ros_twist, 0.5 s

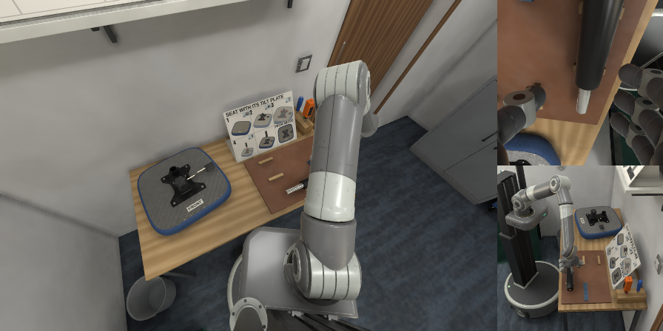R 529 -140 146, -16 33 -93, -83 -55 -6, 74, tips 0 -49 176, 30 48 178, 0 48 178, -30 48 178. Base. Head 5 57. Camera 10 162 931, 54 5 -84, 9 -100 0

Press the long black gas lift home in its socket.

twist: {linear: {x: -0.027, y: 0.002, z: -0.036}, angular: {x: 0.03, y: 0.12, z: -0.09}}
gripper: {position: 0.074}
thumb: {thumb_x: 0.000, thumb_y: 0.000, thumb_z: 0.000}
index: {index_x: 0.000, index_y: 0.000, index_z: 0.000}
middle: {middle_x: 0.000, middle_y: 0.000, middle_z: 0.000}
ring: {ring_x: 0.000, ring_y: 0.000, ring_z: 0.000}
cmd_vel: {linear: {x: 0.000, y: 0.000}, angular: {z: 0.000}}
head: {pan: 0.00, tilt: 0.00}
